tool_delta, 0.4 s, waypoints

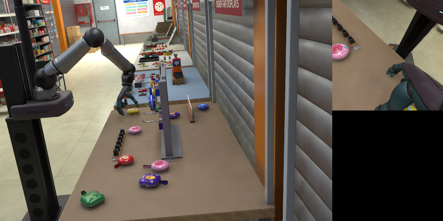R -259 550 1836, 41 90 -17, -86 31 -39, 85, tips 15 -3 124, 23 97 126, 7 97 126, -10 41 66, -22 39 60. Base. Camera 617, -3 30 95, 100 9 0

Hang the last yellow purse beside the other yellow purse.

R419462477467442512499t500500500m500500500r500500500l500500500 B500500500
